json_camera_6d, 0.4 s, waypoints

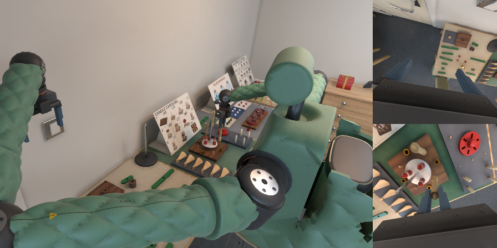R 231 10 1733, -6 86 50, 72 -32 62, 18. L -462 19 858, -6 86 50, 52 -40 76, 110. Base. Camera 1051, 6 -86 -50
{"right": {"position": [0.231, 0.010, 1.733], "rotation": [-0.695, -0.396, 0.599, 0.716, -0.317, 0.622], "gripper": 0.018}, "left": {"position": [-0.462, 0.019, 0.858], "rotation": [-0.854, -0.304, 0.421, 0.516, -0.402, 0.756], "gripper": 0.110}, "base": [0.000, 0.000, 0.000]}

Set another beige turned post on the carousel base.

{"right": {"position": [0.240, 0.025, 1.742], "rotation": [-0.695, -0.397, 0.599, 0.716, -0.317, 0.622], "gripper": 0.000}, "left": {"position": [-0.462, 0.019, 0.857], "rotation": [-0.854, -0.304, 0.421, 0.516, -0.403, 0.756], "gripper": 0.110}, "base": [0.000, 0.000, 0.000]}
